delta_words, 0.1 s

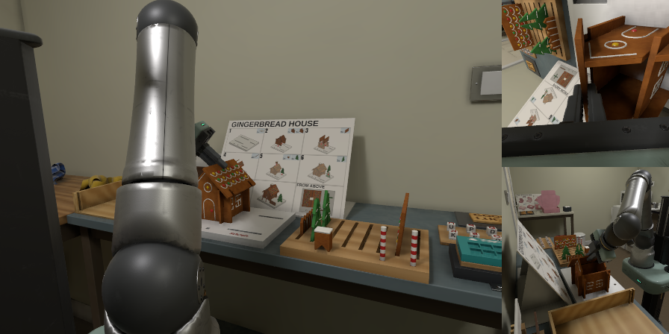R -85 146 843, 71 69 -13, -63 71 32, 6. Base. Camera 299, -1 18 98, 100 4 0

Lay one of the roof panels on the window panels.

R tipaway 0 open 14
